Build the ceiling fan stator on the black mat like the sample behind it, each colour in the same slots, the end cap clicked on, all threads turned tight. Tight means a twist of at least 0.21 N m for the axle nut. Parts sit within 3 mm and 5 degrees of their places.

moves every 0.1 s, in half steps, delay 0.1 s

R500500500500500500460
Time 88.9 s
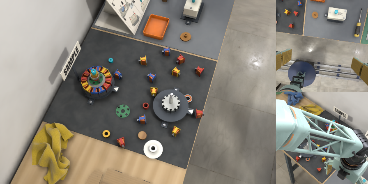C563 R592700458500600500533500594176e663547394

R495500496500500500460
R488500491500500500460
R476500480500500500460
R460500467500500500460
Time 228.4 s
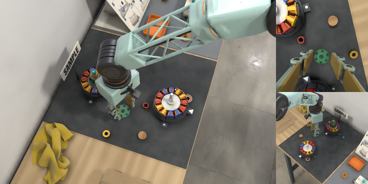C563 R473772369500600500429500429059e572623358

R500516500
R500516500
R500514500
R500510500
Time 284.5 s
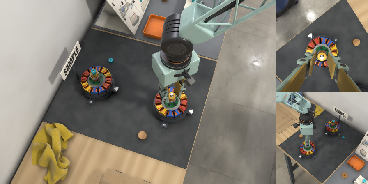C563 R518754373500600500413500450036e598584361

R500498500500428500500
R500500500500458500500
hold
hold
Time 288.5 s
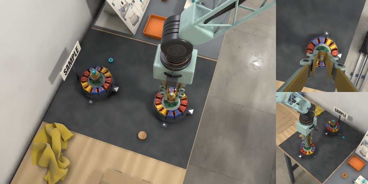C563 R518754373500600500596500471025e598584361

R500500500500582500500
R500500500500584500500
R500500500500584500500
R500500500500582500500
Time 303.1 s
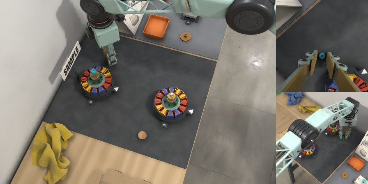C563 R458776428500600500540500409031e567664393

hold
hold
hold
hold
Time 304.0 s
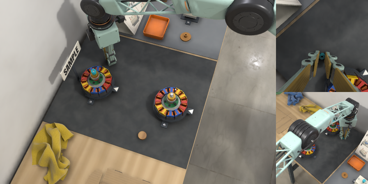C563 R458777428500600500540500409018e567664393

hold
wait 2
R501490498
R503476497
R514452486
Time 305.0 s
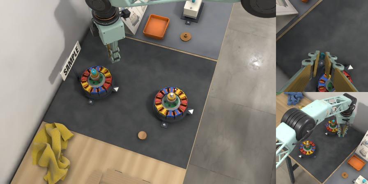C563 R464763422499600500540501409017e571643389

R561434445
R568438439
R575448431
R584462424
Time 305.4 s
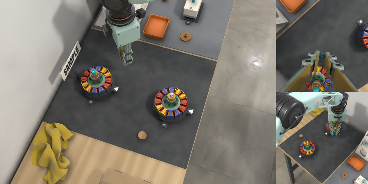C563 R478749409498600501540502409017e581615382

R588480419
R589490417
R589498417
R589500417
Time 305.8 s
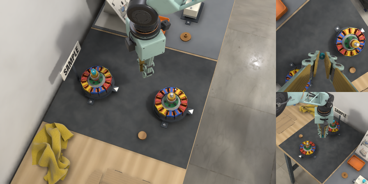C563 R497745392498600501540502409017e592594372

R582500423
R572500434
R554500451
R537500467
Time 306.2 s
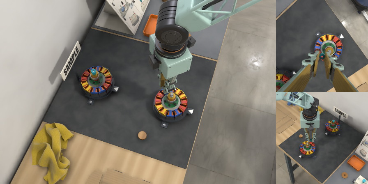C563 R514745377498600501540502409017e601581363

R517502483
hold
hold
hold
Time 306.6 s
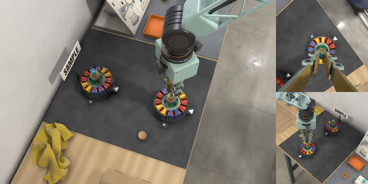C563 R518745373500600500541500409017e603579360

hold
R500504500
R500508500
R500512500
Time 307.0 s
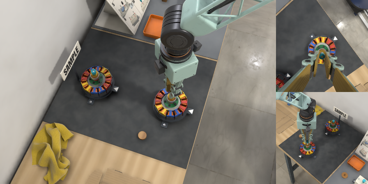C563 R518746373500600500541500409017e602580361

R500512500
R500516500
R500520500
R498520499
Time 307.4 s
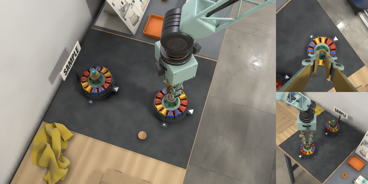C563 R518749373500600500541500409017e601581361

R500512500
R500508500
hold
hold
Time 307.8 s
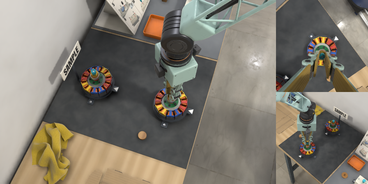C563 R518750373500600500541500409017e600582361

R500504500
R500500500
R500496500
R500494500
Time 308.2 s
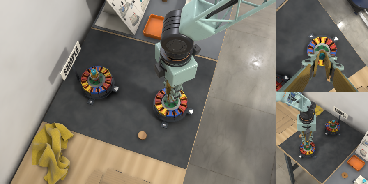C563 R518750373500600500541500409017e600582361

hold
hold
R500494500500500500527
hold
hold
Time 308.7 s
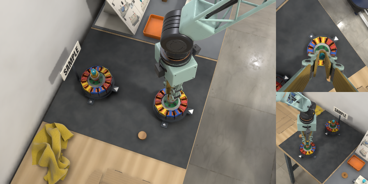C563 R518750373500600499541499409018e600582361

hold
hold
hold
hold
hold
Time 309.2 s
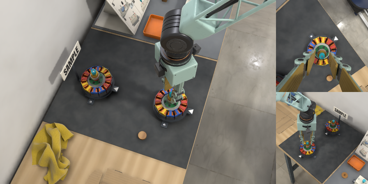C563 R518750373500600500541500409045e600582361

hold
hold
hold
R502500501
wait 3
R500490500500500500540
R500474500500500500540
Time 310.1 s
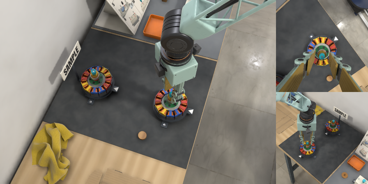C563 R518749373500600500541500409045e601582361

R500448500500500500540
R504426500500500500536
R527410498
R547404495
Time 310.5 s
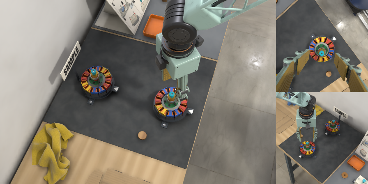C563 R519737373500600500541500409089e606576360

R569418493
R583438492
R569464493
R545482496
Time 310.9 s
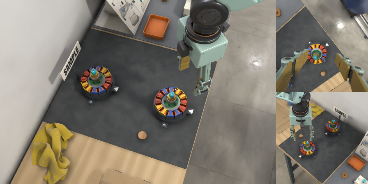C563 R534721372498600500541501409090e623561358

R518498499
hold
R500502500
hold
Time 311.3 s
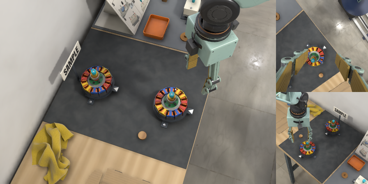C563 R538719372499600500541500409090e627558358

hold
hold
hold
hold
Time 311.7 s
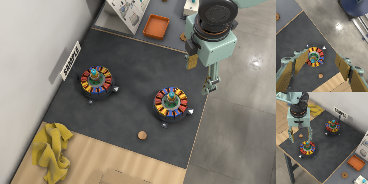C563 R538720372500600500541500409090e627558358

hold
hold
hold
hold
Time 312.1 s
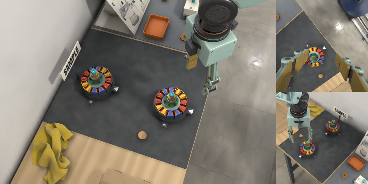C563 R538720372500600500541500409090e626559358

hold
hold
hold
hold
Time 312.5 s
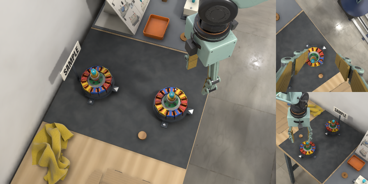C563 R538720372500600500541500409090e626559358

done
